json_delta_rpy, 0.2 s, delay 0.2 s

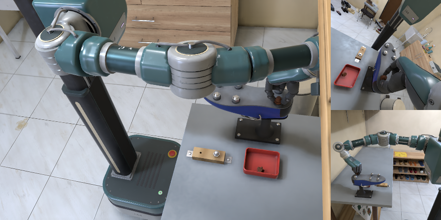R 585 -60 205, 0 1 -100, -98 21 0, 4, tips 16 33 125, 16 61 126, 7 44 67, -10 41 59, -21 40 54. Base. Camera 546 -635 896, -29 55 -78, 95 28 -16

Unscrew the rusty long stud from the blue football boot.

{"arm": {"position": {"x": -0.8, "y": -1.0, "z": 0.5}, "rotation": {"roll": -0.1, "pitch": -0.1, "yaw": 23.4}, "grip": 0.00, "middle": {"middle_x": 0.0, "middle_y": 1.0, "middle_z": -1.8}, "ring": {"ring_x": 0.0, "ring_y": 0.4, "ring_z": -0.9}, "little": {"little_x": -0.2, "little_y": 0.5, "little_z": -1.1}}}
